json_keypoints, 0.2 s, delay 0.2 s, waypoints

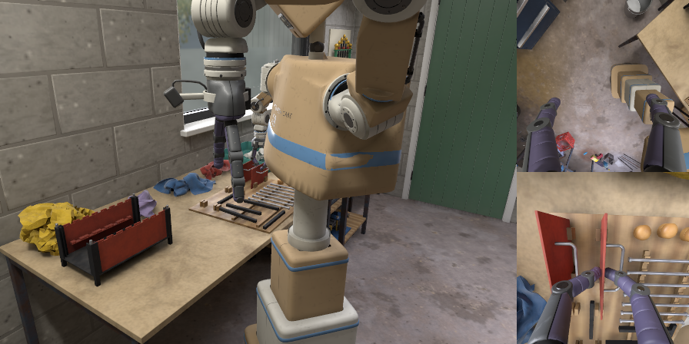R -59 -700 97, 0 0 -100, -68 73 0, 0, tips 0 -9 147, 0 8 147. L 320 360 470, 0 0 -100, 0 -100 0, 126, tips 0 75 146, 0 -74 147. Base. Camera 432 899 672, -27 -90 -34, -96 28 1
{"right": {"points": [-59.1, -700.3, 216.7, -52.4, -707.8, 96.7, -66.1, -693.0, 96.7], "thumb": [0.0, -9.2, 146.5], "index": [0.0, 7.7, 147.2]}, "left": {"points": [320.2, 359.7, 589.5, 320.0, 286.9, 469.4, 320.0, 433.0, 469.7], "thumb": [0.0, 74.5, 146.0], "index": [0.0, -74.0, 146.6]}, "base": [0.0, 0.0, 0.000]}

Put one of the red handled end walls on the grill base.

{"right": {"points": [-59.5, -701.2, 222.7, -52.4, -707.8, 102.7, -66.0, -693.1, 102.8], "thumb": [0.0, 29.4, 117.0], "index": [0.0, -41.3, 101.1]}, "left": {"points": [319.5, 359.4, 589.8, 319.4, 286.5, 469.7, 319.4, 432.6, 469.9]}, "base": [-0.7, -0.4, -0.001]}
